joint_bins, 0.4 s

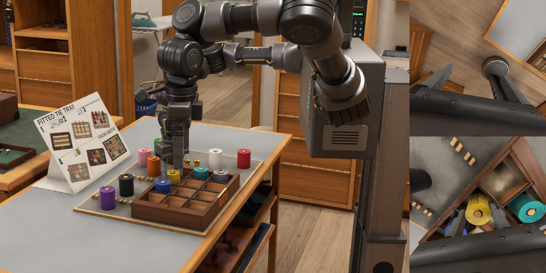R joints 88 25 -116 85 -63 0 22, 556 -226 89, 0 0 -100, -77 -63 0, 54. L joints -22 136 22 103 -71 39 128, 450 473 444, 0 0 -100, 0 -100 0, 110. Torso joints 877. Base. Camera 328 1629 894, 6 -94 -34, -100 -6 0

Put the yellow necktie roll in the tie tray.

126 128 128 127 130 126 127 150 127 128 128 127 128 128 128 255 128 128 128 128
